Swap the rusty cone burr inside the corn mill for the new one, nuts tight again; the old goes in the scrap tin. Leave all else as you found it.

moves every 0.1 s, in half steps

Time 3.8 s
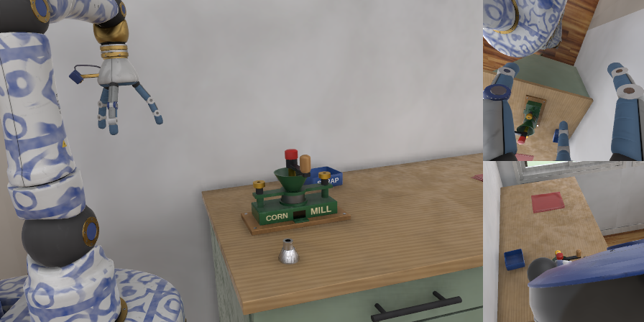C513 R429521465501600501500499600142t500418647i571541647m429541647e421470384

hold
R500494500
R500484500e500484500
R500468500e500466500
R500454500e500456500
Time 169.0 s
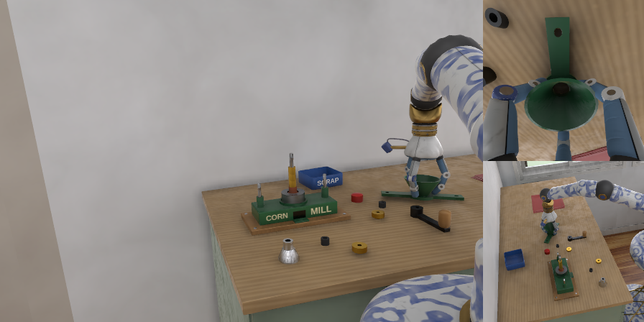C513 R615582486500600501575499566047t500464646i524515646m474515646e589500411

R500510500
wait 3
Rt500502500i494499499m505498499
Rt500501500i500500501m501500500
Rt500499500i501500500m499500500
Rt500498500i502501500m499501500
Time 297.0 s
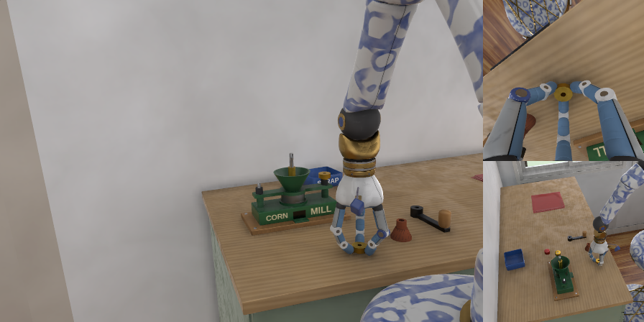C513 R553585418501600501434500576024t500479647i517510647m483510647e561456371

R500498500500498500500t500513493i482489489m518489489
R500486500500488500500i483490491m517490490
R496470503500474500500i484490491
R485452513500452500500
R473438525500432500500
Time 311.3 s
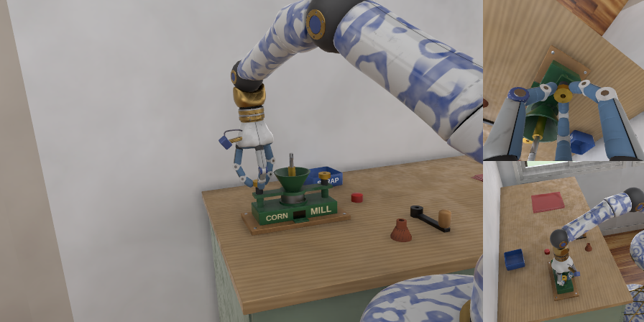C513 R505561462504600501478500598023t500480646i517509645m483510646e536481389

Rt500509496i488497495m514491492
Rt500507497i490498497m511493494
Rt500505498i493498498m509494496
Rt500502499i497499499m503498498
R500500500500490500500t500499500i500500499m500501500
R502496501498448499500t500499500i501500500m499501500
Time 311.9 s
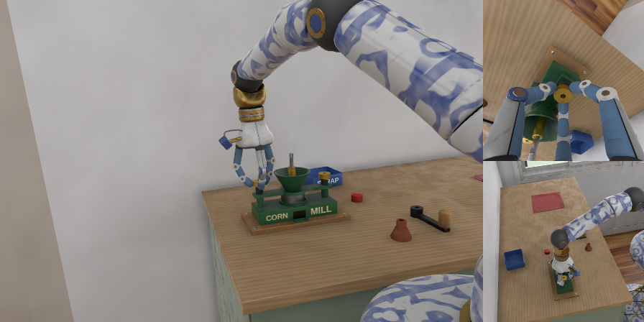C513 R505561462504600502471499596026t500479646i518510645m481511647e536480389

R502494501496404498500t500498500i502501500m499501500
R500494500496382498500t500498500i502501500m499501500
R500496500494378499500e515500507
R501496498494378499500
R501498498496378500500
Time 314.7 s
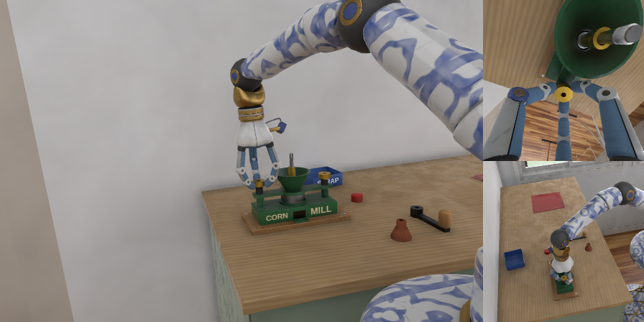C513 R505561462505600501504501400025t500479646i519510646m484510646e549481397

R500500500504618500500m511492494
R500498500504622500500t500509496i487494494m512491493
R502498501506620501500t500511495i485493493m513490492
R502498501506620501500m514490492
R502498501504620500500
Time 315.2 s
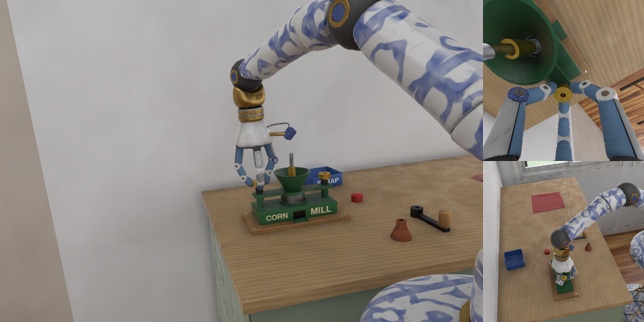C513 R505561462505600502413505450023t500480646i517510646m484510646e545480394

R502498501504622500500
R501498498506622501500e474496484
R501500498506622501500
R501500498504622500500
R503498499504620500500
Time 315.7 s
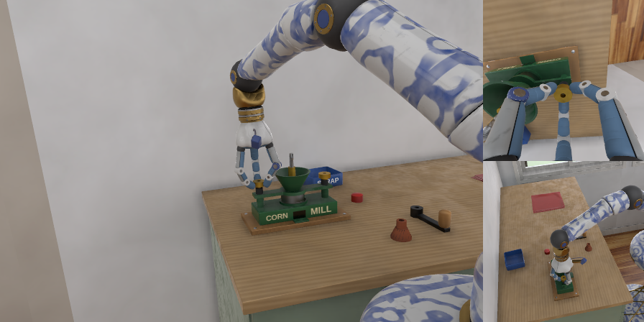C513 R505561462505600501417503556023t500480646i517510645m484510646e539480391

R501498498506620501500m514489492
R501500498506612501500
R501498498502572501500
R500498500500528500500
hold
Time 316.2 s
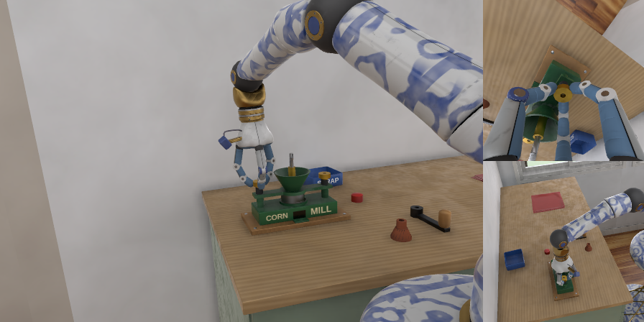C513 R505561462504600501478500598023t500480646i517510645m484510646e536481389

Rt500507497i491495496m509491494
hold
hold
R501498498m510492494
R502498496
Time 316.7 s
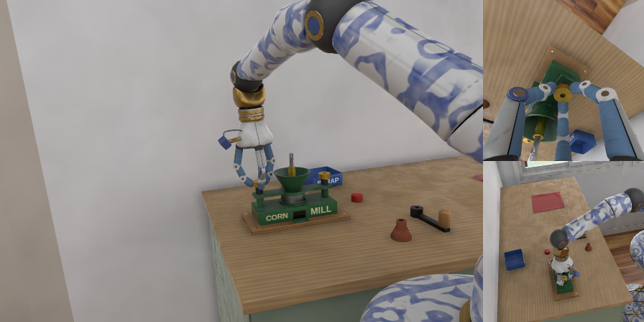C513 R505561462504600501478500598024t500480646i517510646m483509646e536481389

hold
Rt500509496i490494495m512491493
Rt500510496i488493494m513490492
Rt500511495i487492493m515489491
Rt500505498i493496497m508494496
R501498498500498500500t500499500i500500501m500499500
R501496498500470500500i501500500m499500500
R501492498498424499500t500498500i501501500m499501500
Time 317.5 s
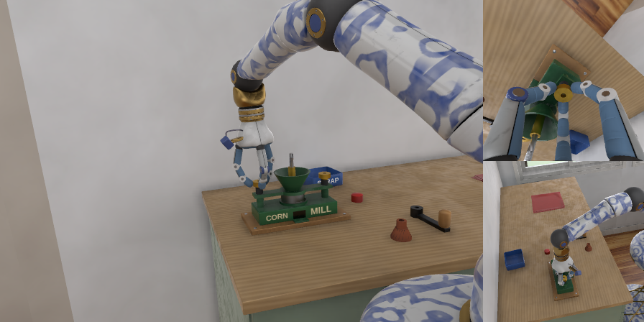C513 R505561461504600502463500593027t500479646i518512646m481510647e536480389

R501492498496392498500t500498500i502500499m499501499
R500494500494380499500t500498500m499501500
R500496500494378499500t500499500m499501499
R500498500494378499500
R500498500496378498500m498501500
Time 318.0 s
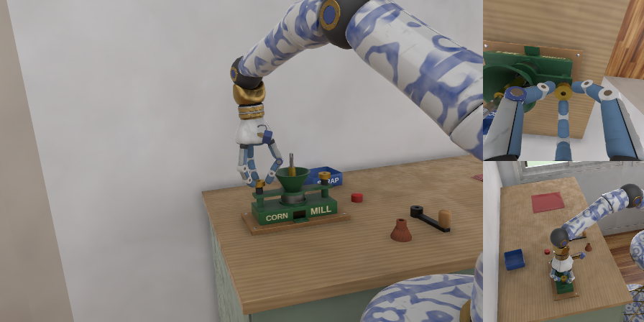C513 R505560461505600501401504510030t500477646i520512645m480512646e542480391

R500500500496378500500t500499501i501501501
R500500500496378500500i502501501e514500509
R502500501494378499500t500498500
R501500498496378498500t500499500
R500502500496378500500
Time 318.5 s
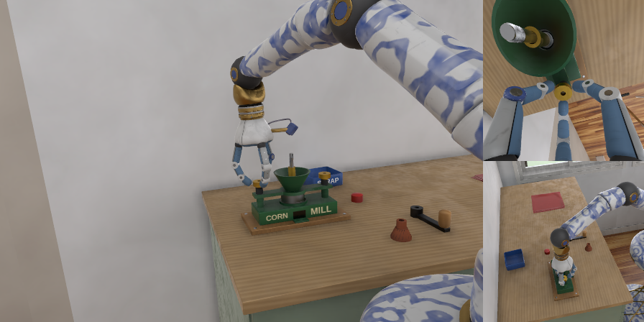C513 R505560461505600502447504415034t500475646i521513646m478512647e546480394

R500504500496380500500
R500506500496380500500
R500504500496404498500
R500502500498452499500
hold
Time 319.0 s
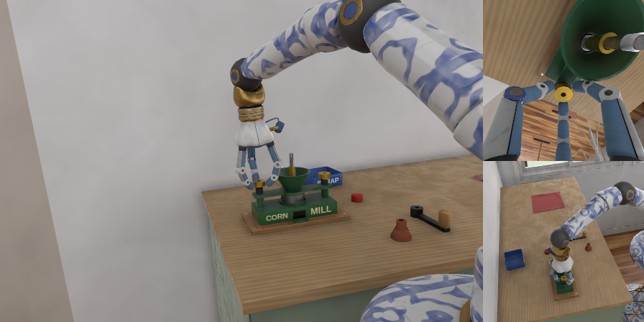C513 R505561462505600502521500402034t500475647i521513646m478512647e550481397

hold
R501498498500500500500
hold
R500500500
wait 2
R502500501
R502502501
hold
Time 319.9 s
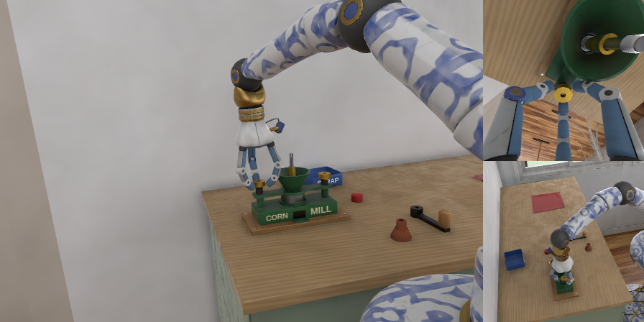C513 R505561462505600501521500402034t500475647i521513646m478512647e550481397

R500500500
hold
Rt500503500i498499500m503499500
R500500500500502500500t500505500i496498500m504498500
Rt500505500m505498500
R500498500500504500500t500505500i496498500m504497500
Rt500501500i499499500m501500500
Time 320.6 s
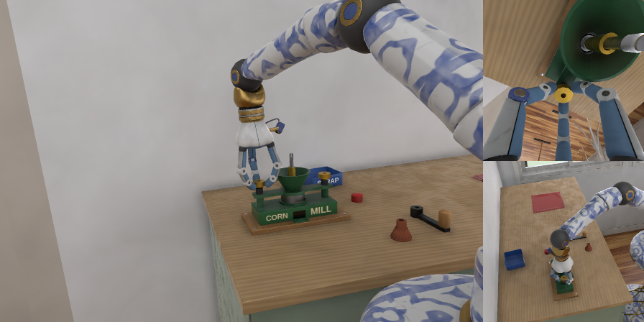C513 R505561462505600501519500402026t500479647i519511647m482511647e550481397

R500500500500504500500t500505498i494496497m506496497
R500500500502512501500t500509495i488493494m512492493
R500500500502550501500t500513493i484490491m517490490
R500498500504594500500t500512494m516490491
R500498500504616500500i485492492m515490492
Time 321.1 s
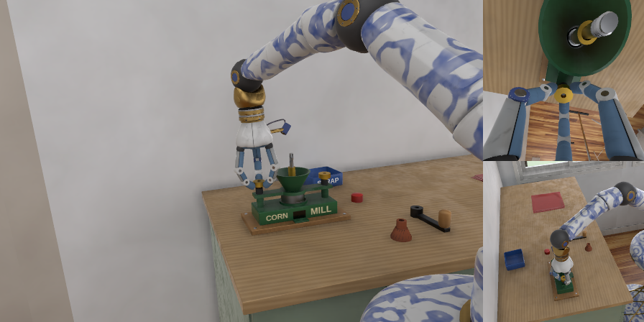C513 R505562462505600501483502401023t500481646i517510646m484511646e548481396

R500498500506620501500m514489492
R500498500506622501500
R500498500504622500500
R500498500504620502500
R500498500506620501500
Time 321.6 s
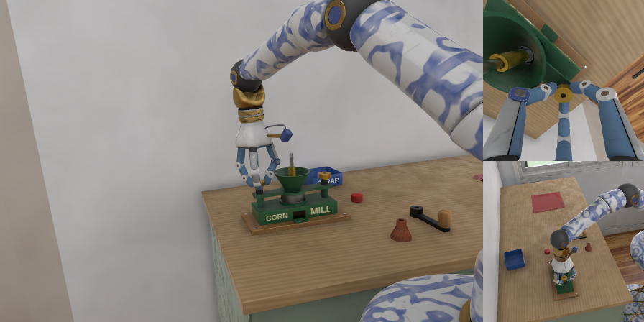C513 R505562462505600501405505471023t500480646i517510646m484510646e544480393

R502498501506622501500
R502498501504622500500
R500498500504620500500e475502486
R500498500506622501500i485493493m513489492
R501498498506622501500
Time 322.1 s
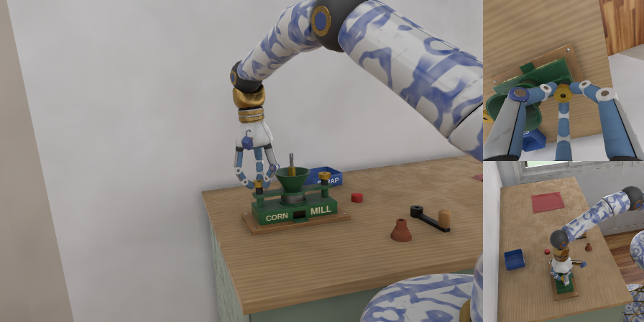C513 R505562462505600502431502573023t500480646i517510645m483510646e538480390

R503498499504612500500
R502498501503572499500
hold
hold
R501498498500500500500
hold
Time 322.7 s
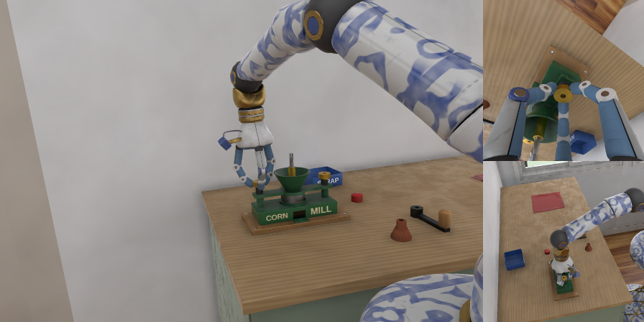C513 R505561462505600501478500598023t500481646i516510645m483510646e536481389

Rt500509496i490494495m511491494
Rt500503499i496498499m504497498
R502498501500490500500t500499500i501500500m499500500
R502494501498448499500t500499500i501500500m499500500
R501492498496404498500t500498500i501501500m499501500
R501492498496382498500t500498500i501500500m498502500
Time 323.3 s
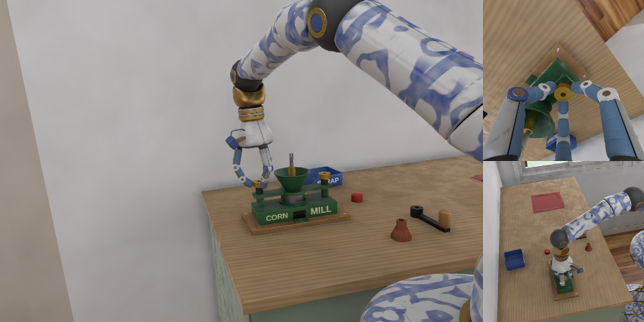C513 R505561462505600501445501584028t500478646i518512646m481510647e537480390

R500494500496378500500i502501499
R500498500494378499500
R500498500494378499500i501500500
R500500500496378500500t500499500m499500500
R500500500496378500500i501500501
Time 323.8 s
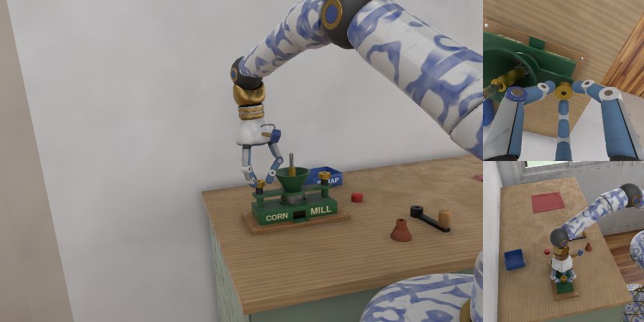C513 R505560462504600502401505488031t500476646i520512646m480512647e543479392

R500500500496378498500t500499500i501500501m499501500e512502508
R500500500495380497500t500499500m499501500
R501500498494378499500i501500500
R502502501496378500500
R500504500496378500500
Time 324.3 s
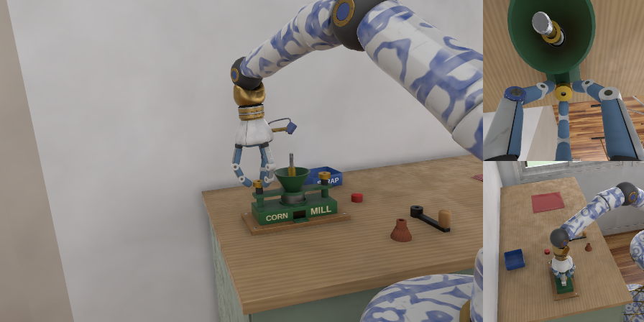C513 R505560462505600501467503406034t500475646i522512646m478513647e548480395

R500506500496386500500
R500504500498428499500
R500502500500472500500
R500500500500496500500
hold
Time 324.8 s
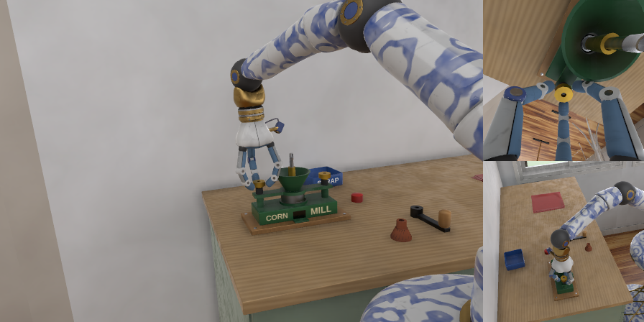C513 R505561462505600502521501402034t500475646i522512646m478513647e550481397

Rt500502500i498499500m502498500
R501500498500502500500t500505500i497498500m504497500
Rm504497500
R500500500500504500500t500505500i496498500m505497500
R500498500500504500500t500499500m501500500
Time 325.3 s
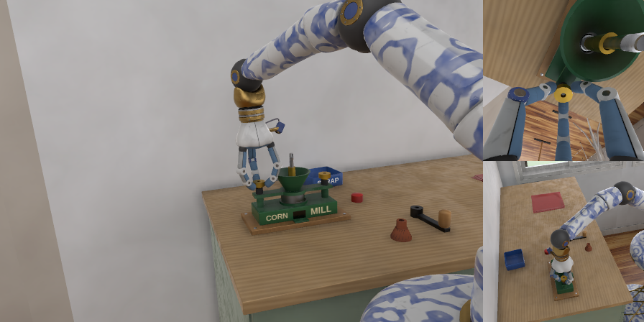C513 R505561462505600502519501402027t500479647i519511646m481511647e550481397

R500498500500504500500t500501500i499500500m502499499
R500500500500512500500t500506497i494496497m508495496
R500500500502550501500t500512496i488493494m514492493
R500500500504594500500t500514494i484491491m517489490
R500500500504616500500m516489491
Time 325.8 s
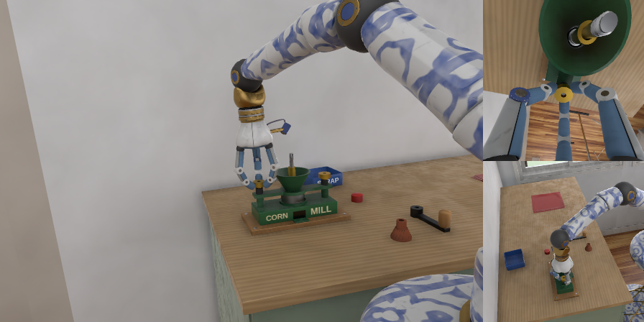C513 R505561462505600502483502401023t500481646i517510646m484511646e548481396

R500498500506620501500t500512494i485492492
R500498500506622501500
R500498500504622500500
R502498501504622502500
R500498500506620501500
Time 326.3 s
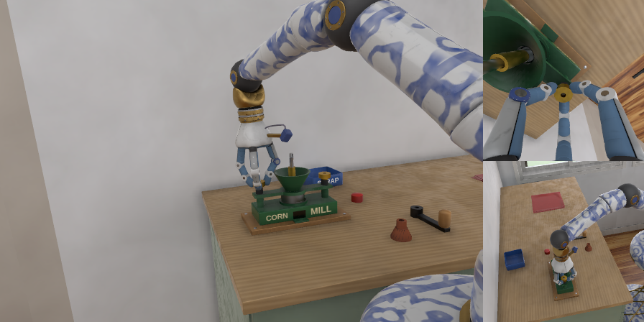C513 R505561462505600501404505471023t500481646i517509646m484511646e544480393

R501498498506620501500
R500498500504622500500i485493493m514488492e475502486
R500498500504622500500
R500500500506620501500
R503500499506620501500
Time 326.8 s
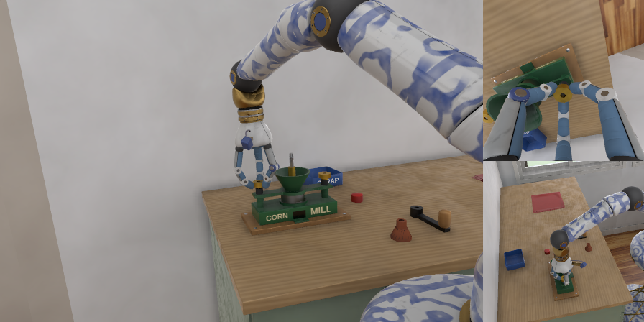C513 R505561462505600502431502572023t500480646i516510645m483510646e538480390

R502498501504614500500
R500498500502574501500
hold
Rt500511495i490494495m514490492
Rt500509497i492495497m511492494
R503498499501500498500
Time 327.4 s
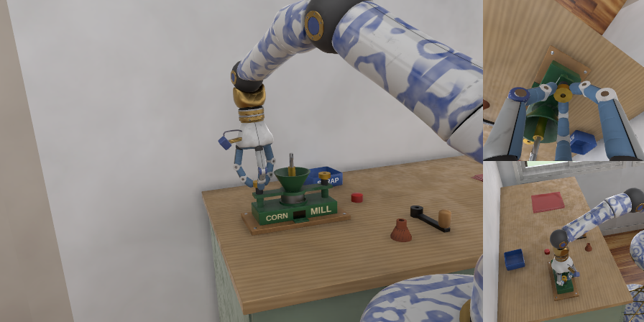C513 R505561462504600501478500598023t500480646i516510645m483510647e536481389

Rt500509496
R500500500t500505498i495497498m506496497
R500500500500498500500t500500499i499500500m500499500
R500498500500470500500t500499500i501500500m499500500
R501494498498424499500t500498500i501501500m499501500
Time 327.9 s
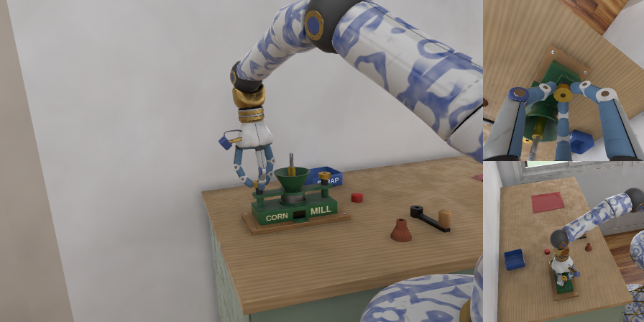C513 R505561462505600502471500596026t500479646i517511646m481510647e536481389

R501492498496392500500t500498500i502500500m499501500
R500492500494380499500t500498499i502500499m498502499
R499496502494378499500t500498500m498501500
R500498500495378497500m498501500
R503498499496378500500m498501500
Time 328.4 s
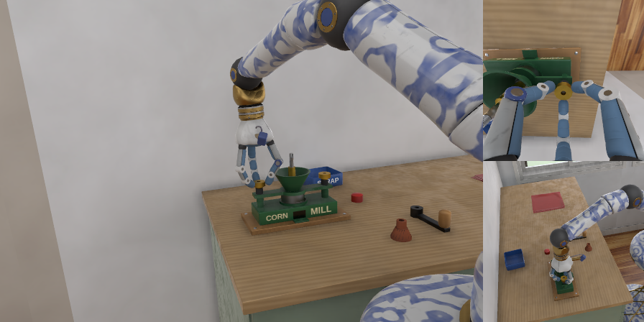C513 R505560462505600502403505522031t500476646i520512645m479512647e541480392

R501498498496378500500t500499500i501501501
R500500500496378500500i502501501e512502508
R500500500495378497500
R500500500495378497500
R502502501496378500500
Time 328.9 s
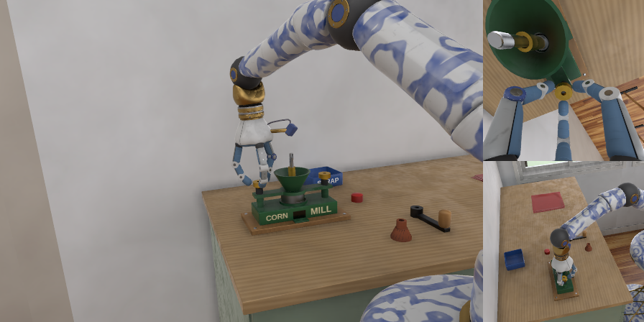C513 R505560462505600502438504422034t500475646i521513646m478513647e545480394

R500504500496378500500
R500506500496378500500
R498506499496406500500
R500502500498452499500
hold
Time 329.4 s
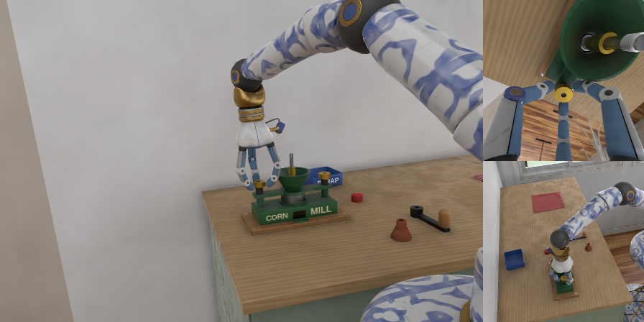C513 R505561462505600502520501402034t500475646i522513646m478513647e550481397

hold
hold
R500500500500502500500t500505500i496498500m505497500
R500500500500504500500
Rt500505500i496497500m505497500
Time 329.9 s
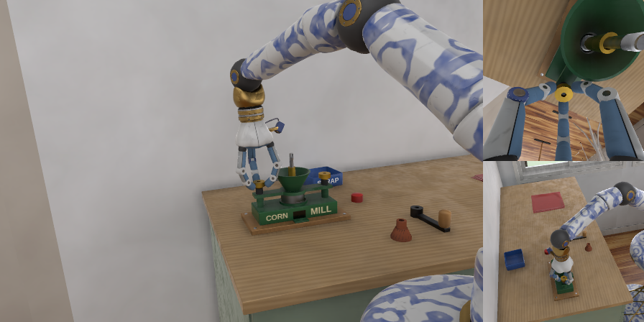C513 R505561462505600502519501402027t500479646i519511646m481511647e549481397

R500500500500504500500t500505500i496497500
Rt500502499i498498499m504498498
R500500500500512500500t500506497i492495496m510494495
R501500498502552501500t500509496i488493494m513492493
R502500501504594502500
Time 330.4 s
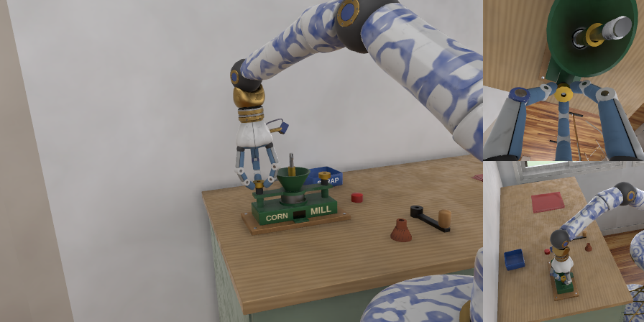C513 R505561462505600502493502400024t500480646i518510646m483510646e549481396

R502500501506616501500t500509496
R502500501504620500500t500510495i487494493m513491493
R500500500504620500500t500511495i485493492m515490492
R500500500504622500500t500512494i485492492m515489491
R501498498506622501500
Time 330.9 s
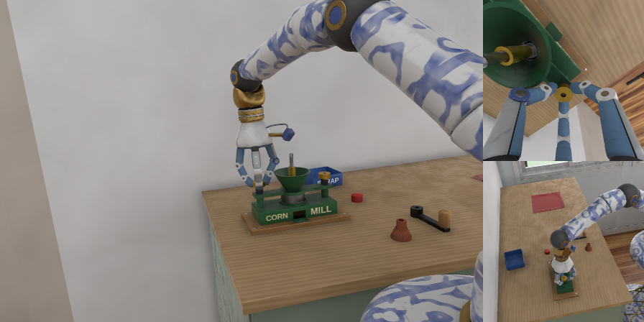C513 R505561462505600501408505461023t500481646i517510646m483510646e544481394

R500500500506622501500
R500500500506620501500
R500498500504620500500
R500498500504622502500
R500500500506622501500
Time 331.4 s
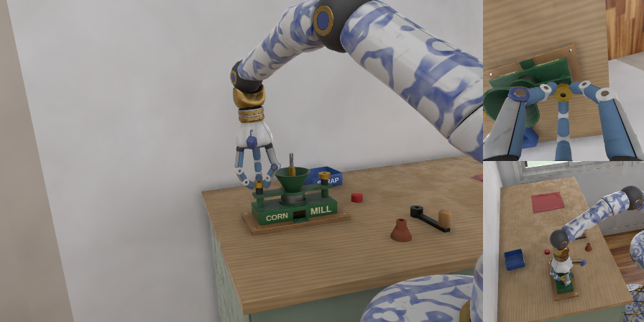C513 R505561462504600501424503565023t500480646i517510645m483510646e539481391

R501500498506620501500e474500486
R500498500504612500500
R500498500502572501500
R500498500502528501500
Rt500511495i489494495m513491493
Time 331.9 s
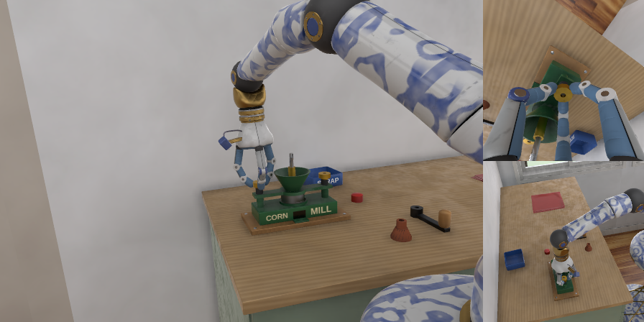C513 R505561462504600501479499598023t500480646i516510645m483510646e535481389

Rt500509497i491495497m510492495
hold
Ri491495496
Rt500509496m511492494
R501498498
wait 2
Rt500506497i493496497m509494496
R500498500500490500500t500502499i498498499m503498499
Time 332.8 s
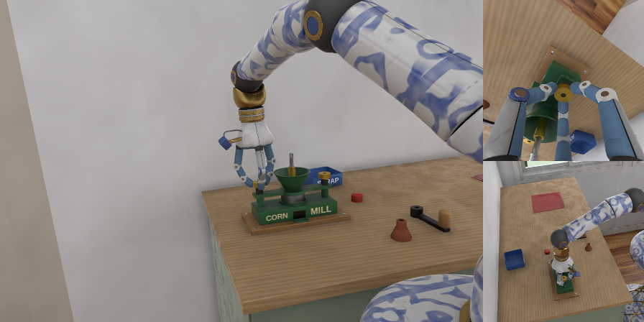C513 R505561462504600502478499597024t500480646i517511646m482510647e535481388

R500494500498448499500t500499500i501500500m499500500
R500492500496404498500t500499500i501500500m499501500
R501492498496384498500t500498500i502500500m499501500
R503494499496380500500t500498500i502501500m498502500
R502496501494378499500t500498500i503502500m498502500
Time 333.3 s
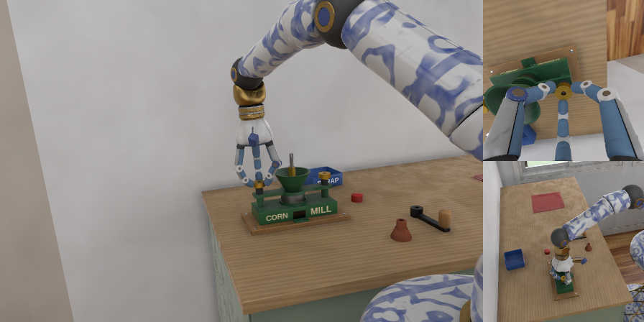C513 R505560462504600502410503543030t500477647i519512646m479511647e540479390

R500498500495378497500i502501500m498501499
R500500500495378497500
R500500500496378500500t500499500i501500500m499501500
R500500500496378500500
R500498500496378500500t500499500i501500500
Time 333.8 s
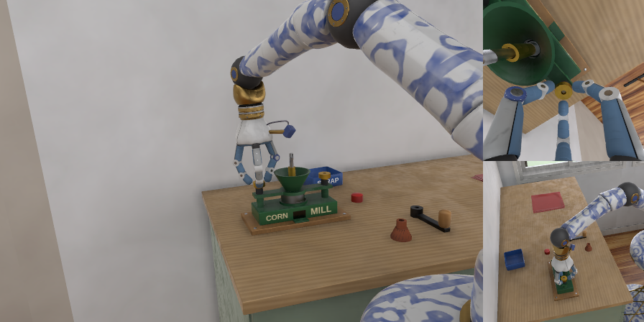C513 R505560462505600502422505438034t500475647i521513646m478513647e545480393

R501500498495378497500
R500504500495378497500
R500506500496378500500e513504510
R500506500496386500500
R501504498497428501500
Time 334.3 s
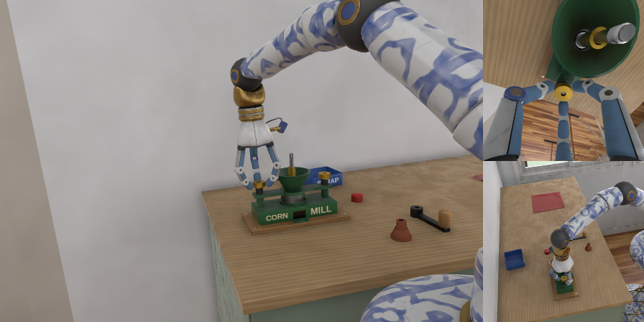C513 R505561462505600502516501401035t500475647i521513646m478513647e549481396

R500502500
R500498500500496500500
R500498500
hold
Rt500503500i499499501m503498500
R500500500500502500500t500505500i497498501m505497500
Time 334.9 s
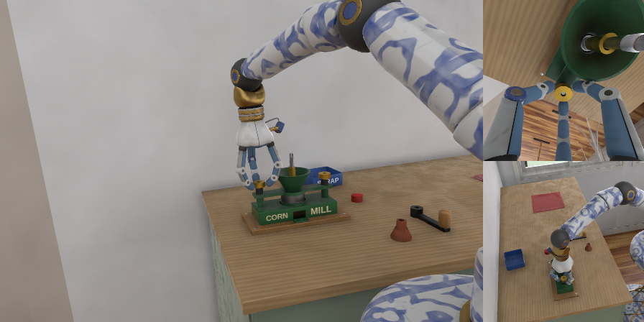C513 R505561462505600502520501402032t500476647i521512647m479512647e549481396

Rt500505500i496498500m505497500
R500500500500504500500t500505500i495497500m505497500
R500500500500504500500t500501500i495497500m501499500
R500500500500504500500t500503499i497498499m504497498
R500500500500512500500t500508496i491495495m511494494
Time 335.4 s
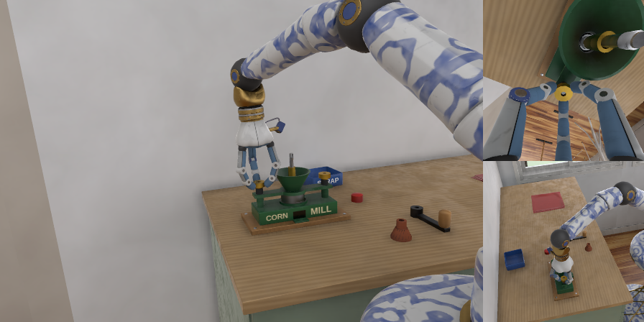C513 R505561462505600502517501401025t500479647i518510647m482511647e549481396

R500502500502550501500t500511495i488493493m514492493
R500500500504594500500t500510496
R501500498504616500500i487493494m512491494
R503500499504622500500t500511495i486493493m514490493
R503500499506622501500t500513494i484493492m515490492
